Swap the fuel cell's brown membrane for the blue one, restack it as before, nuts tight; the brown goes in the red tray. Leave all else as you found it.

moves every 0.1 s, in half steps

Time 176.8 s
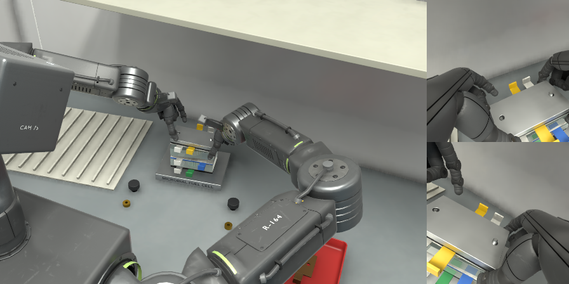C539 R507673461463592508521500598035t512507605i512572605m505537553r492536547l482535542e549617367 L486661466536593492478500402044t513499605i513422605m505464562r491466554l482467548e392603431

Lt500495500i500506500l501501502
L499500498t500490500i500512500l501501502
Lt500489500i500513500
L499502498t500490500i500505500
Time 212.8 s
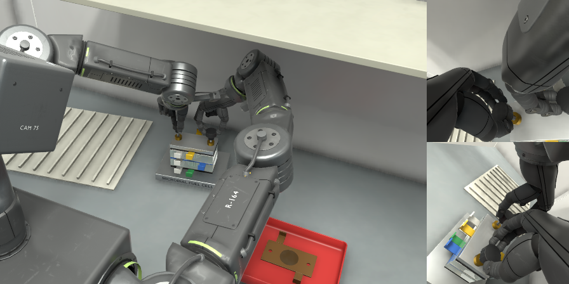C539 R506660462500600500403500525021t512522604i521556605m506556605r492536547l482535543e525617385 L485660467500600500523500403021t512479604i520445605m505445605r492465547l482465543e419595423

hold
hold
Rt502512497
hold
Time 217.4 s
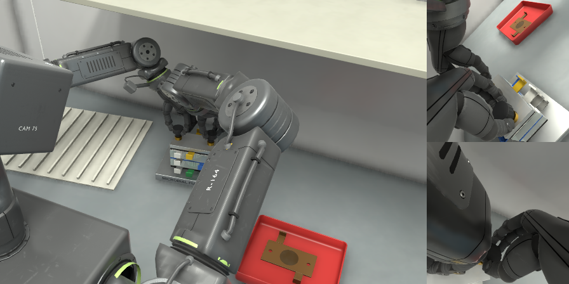C539 R506661462500600501577500563020t513523604i520556605m504556605r492536547l482535543e520594381 L485663467499600500408499539021t515478604i520445606m505445605r491464547l482465543e406621433

hold
L499500498500502500500t497486496m500505498
Rt501514496m501493498
hold
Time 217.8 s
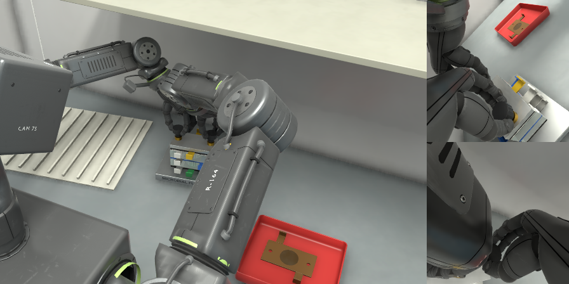C539 R506661462500600501578499562020t513523604i520556605m505556605r492536547l482535543e520595381 L485663467499600500408499540021t513478604i520445606m505445605r491464547l482465543e407621433

R499506498t500508498i499495499m500496499 Lt499491498i499505499m500503499
Rt500501500i500499500m499499500 L500498500t500499500i500501500m500501500
R499508498498484501500t500499500i500501500m499501500 L500498500500484500500t501501500i500499500m500499500
R499508498498448501500t500499500i500502500m500501500e555522482 L500498500500446500500t500502500i500499500m500499500
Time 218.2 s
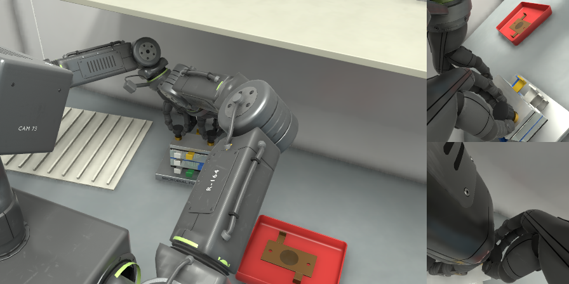C539 R506662462500600500575500566023t513521604i521557605m504557605r492536547l482535543e520595381 L485663467499600500407499536024t514480605i520444606m506444605r491464547l482465543e407621433

R501504497498410501500t500498500i500502500m500502500 L500498500501410502500t500502500i500498500m500498500
R501500497500386500500i500502500 L499498498502386499500i500498500m500497500e430438499
R501498495503376501500i500501500m500501500 L499496494501378497500m500498500
R500496496503372501500 L499496491500374496500
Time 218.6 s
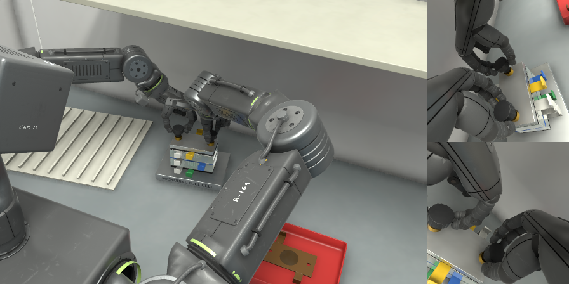C539 R505663462500600499521501598026t513520604i521559605m504559605r492536547l482535543e534599375 L485663467498600500404498472028t514482605i520441606m506441605r491464547l482465543e396612433

R501496497503372501500r500500501l500499501 L500498493500374496500i500498500m500499500r500500501l500500501
R502498499503372501500 L501498497501374497500t499500500i500499500r500500503l501502504e554412469
R503498501502374503500 L500498500501372497500r500501503l500501503
R503498501502372503500m500499499 L500496500502370499500i500500499r500502506l501502504
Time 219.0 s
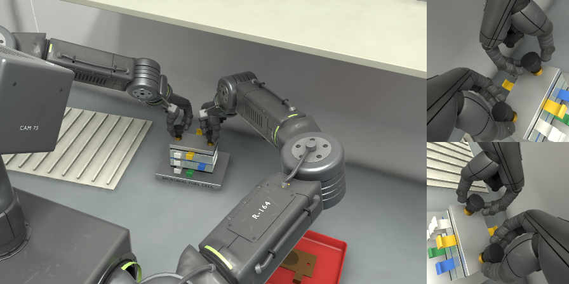C539 R506663462501600498450502587027t513520604i521559605m504559605r492536548l482534544e542611372 L485663467499600499447499415029t513482605i520440606m506441605r491465550l482466546e401597429

R502500499502372503500t500499500r500500501l500500501e455568549 L500496500502370499500t499499500l500500503e592492479
R499500498502372503500m501500500l501498502 L500496500503374501500r500500503
R496500498502386503500i499500500r500497503l501499504e392520576 L499498498503386501500r500500502l500500501e596512475
R493498495502424503500r500498503 L498498497501424502500l500500501
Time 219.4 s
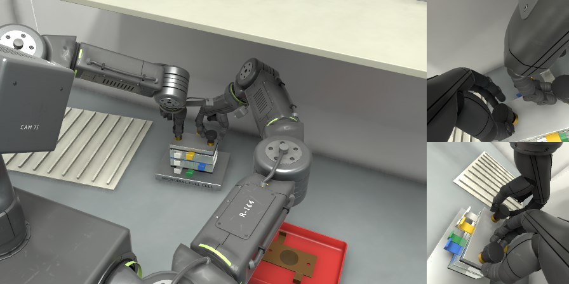C539 R506663462500600499406500535027t513519604i520560605m505559605r492534550l482533546e532621382 L485663467500600500513500401029t512482605i520440605m506440605r491466554l482466549e416595425

R495496496503462501500r500498503 L499498494501460502500
Rt499500500m500501500l500500502
R500498496501496497500r500500502
Ll501501500
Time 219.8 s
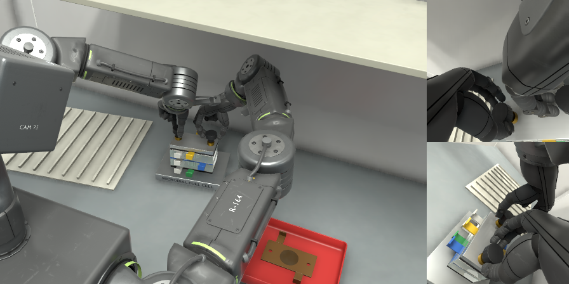C539 R506662462500600500403500525028t513519604i520560605m505560605r492533553l482533549e526620385 L485662467500600500524500403028t512481605i520440605m506440605r491466555l481466549e421596423

Rr500500502l500500501
Rt500501500i500499500m500499500r500501502l500500501 Lt501498500m500501500r500500501l501501501
Rt500505500i500495500m500495500l500500501 Lt501494500i500504500m500505500
R498500497500502500500i500495500 L499500498500502500500
R499500498500530500500t500505500i500495500m500495500 L497500499499530498500t500499500m500505500
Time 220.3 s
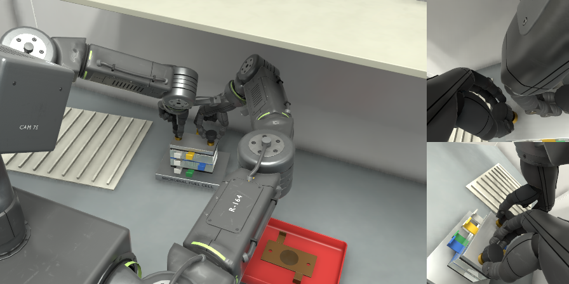C539 R506663462500600500403500526023t513521605i520557606m505557606r492534555l482533550e526620385 L485663467500600500523500403023t512479605i520443605m506443606r491466556l482467550e421596423

R499500498502570499500i500498499m500498499e578478448 L497500499499570498500t500501500i500504501m500500499
R501498497502604499500t501510497i499496498m500496498r500500498l500500499 L499500498500602500500i500504500e409516534
R499498494503620501500t502515495i499493497m500494497l501500498 L499498498500620500500i500505500m500499500
R497498495502626503500r500500497e536410450 L499498498500626500500t500495499i499502499m500502500
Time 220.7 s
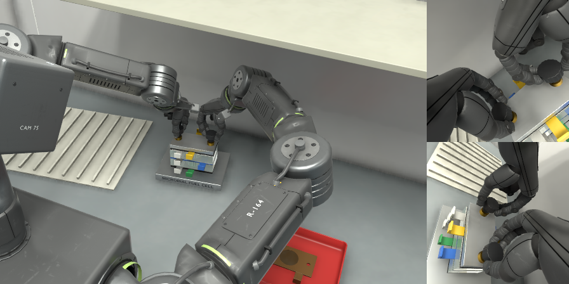C539 R506663462502600499433502574021t513523604i520557605m505556605r492534554l482533549e539614376 L486663467499600499467499406024t513481605i521446606m506443605r491466556l482467550e408597427

R495498496502628503500i498491498l501501498 L497498499499628498500t500489497i499504498m500505499r500500498l500500499
R497498495502626503500i498492498r499500498l501500498e456384491 L497498499501628497500t501483496i498506498m500507498l500500498
R498498497503626501500r499500498l500500498e447420508 L496496500500628496500t500483495i499508497m499507497r500500497l501500498
R499498498503628501500r500500498l500500498e453468522 L497496502500626496500i499508498l501500498
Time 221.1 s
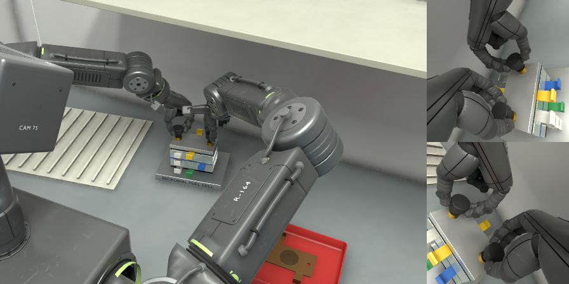C539 R506663462500600499499501600021t511524604i520557605m505557605r492534551l483533546e535596372 L485663466498600499412497453021t515478605i520445605m505444605r491466554l482467548e396606432

R500498500502628499500e449498536 L498496504500626496500t499485496r500500498l501500498
R500496500503630498500t504512497m500493498r500500498l500500498e444518546 L499496503500628496500r500500498
R500496500503628498500 L499496503500628496500t497485496m500506498r500500498l500500498e583564500
R499498498503600498500 L500496500498600497500
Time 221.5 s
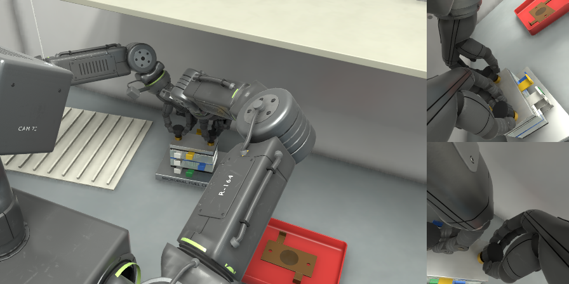C539 R506663462499600500567500575021t513523604i520556605m505556605r492534549l482533544e527597378 L485663467498600501403498524020t517478605i521445606m505444605r492466551l482467546e400619434

R499498498502560499500r500501498l500501499 L501496497498560497500t495486496i498510497r500500498l500500498
hold
L502496499499508498500
Lt494486496r500499498l500499499
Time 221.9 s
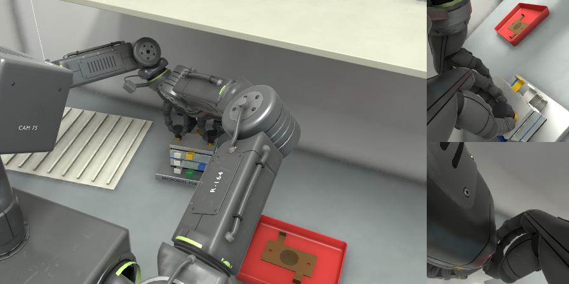C539 R506663462500600501579500562021t513523604i520556605m505556605r492535548l482534543e522597382 L485663467499600500409499540020t516478605i520445606m505444605r492466550l482467545e407621433

L500496500
hold
hold
Lt494486495r500499499l500499499
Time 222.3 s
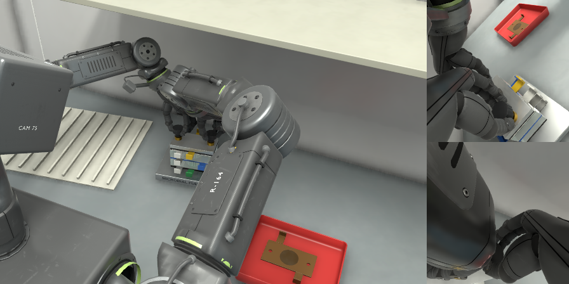C539 R506663462500600501579500562021t513523604i520556605m505556605r492535548l482534543e522597382 L485663467500600500409500541020t515478605i520445606m505444605r492466548l482466544e407621433

R500498500
R501498502
hold
hold
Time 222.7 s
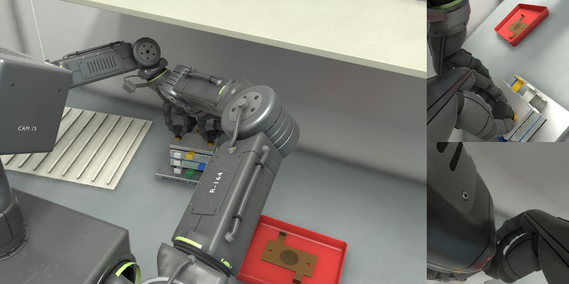C539 R506663462500600500579500562021t512522604i520556605m505556605r492535548l482534543e522598382 L485663466500600500409500541021t514478604i520445605m505444605r492465548l482465543e407621433

Ri499494498m500496498r500501500 Lt495487497i499508498r500499499
R500498500500492500500t501506499i500497500m500498500 L501496502500492500500t498494499i499504499m500503499
R500498500500458500500t500499500i500501500m500501500r500499500 L501496502501458502500t500501500i500499500m500499500r500501500e468482505
R500498500500420500500m500501500r500499500 L501496502501418502500r500501501
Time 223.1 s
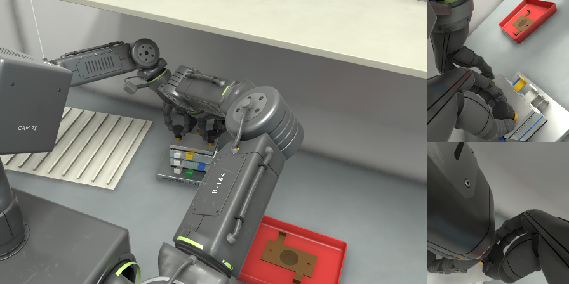C539 R506663462500600500570500571023t512520605i520556605m505556605r492535548l482534543e523598381 L485663467499600501404499529023t514479605i521444606m505444605r492465547l482465543e405621433

R500498500500390500500t500499500i500502500m500502500 L500498500500390500500t500501500i500498500m500498500
R501498497500378500500t500499500m500502500 L500498496501378497500t500502500i499499500m500497500e445424493
R501498495500372500500 L500496493501374497500m500498500
R501498495503372501500 L500496493501374497500i499499499e515394473
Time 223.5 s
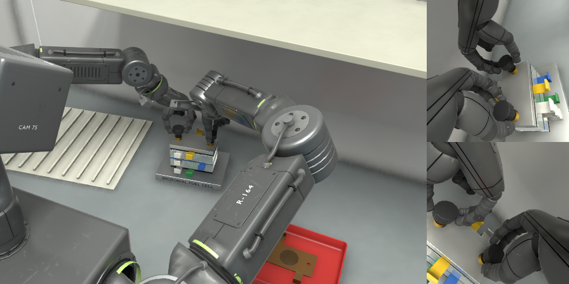C539 R505663462500600498509502600027t513519605i520558605m505559605r492534548l482534543e536601374 L485663467498600500408498460027t514481605i520442606m505441605r492465548l482465543e395609433

R502496496504372502500 L500496496501374497500
R503498501504372502500i500501500m500501500r500500502l500500502 L499498498501372497500i500498500l500500501
R503498501502372503500 L500498500501372497500r500501503l500500502
R500500500502374503500r500501504l500500503 L498496501503374498500t499500500l500501502
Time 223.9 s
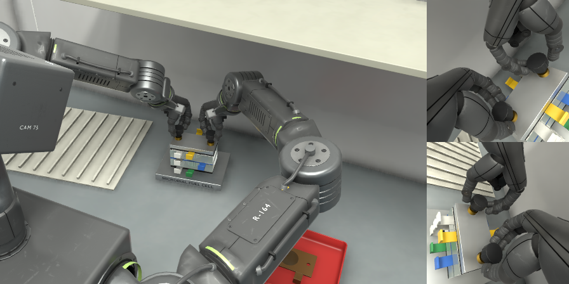C539 R506663462501600498440502580028t513519605i520559605m505559605r492534549l482534545e542614373 L485663467499600498458498409028t514481605i520440606m505441605r492466549l482465544e403595428

R498500497502390503500r500500503l500500503 L500496500503390498500m500499500l501502505
R498500497502408503500r500500503 L499496498503408501500r500500502
R495500496501424502500e421512555 L498498497501422502500e571508480
R495500496501436502500r500500502l500500501e413486553 L500498496501436502500t501498500r500500502
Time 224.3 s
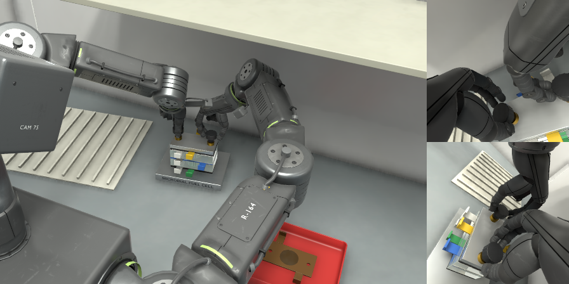C539 R506663462500600499407500538028t513519605i520559605m505560605r492534553l482534548e533622381 L485663467500600500510500401030t512482605i520440606m505440605r492466552l482467548e416594424

R496498498502458499500l500500501 L500498496500458500500l500500501
R499492498r500499502l501499502 L500498496500478500500r500500502
hold
hold
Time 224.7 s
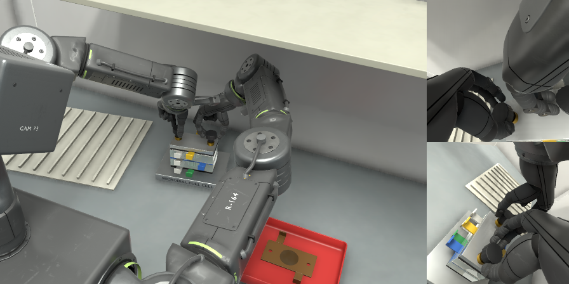C539 R506663462500600500403500525028t513519605i520559605m505560605r492534555l482533550e525619386 L485663467500600500524500403028t513481605i520440606m505440605r492466554l482467549e421595422

hold
hold
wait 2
R496500493
hold
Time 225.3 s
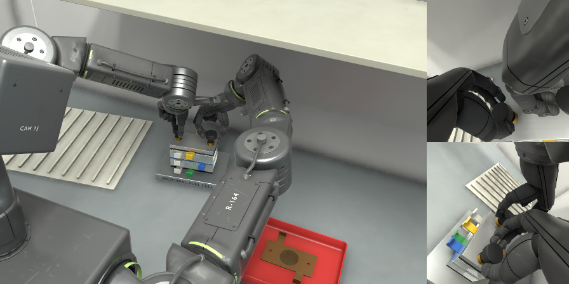C539 R506663462500600500403500525028t513519605i520559605m505560605r492533555l482533550e525619386 L485663467500600500524500403028t513481605i520440606m505440605r492466554l482467549e421595422

hold
hold
Rt500501500i500499500m500499500 Lt500498500i500502500r500500501l500500501
R498498497500508500500t500505500i500495500m500495500 L497500499500508500500t500494500i500506500m500504501
R499498498500542500500 L497500499500542500500i500506500
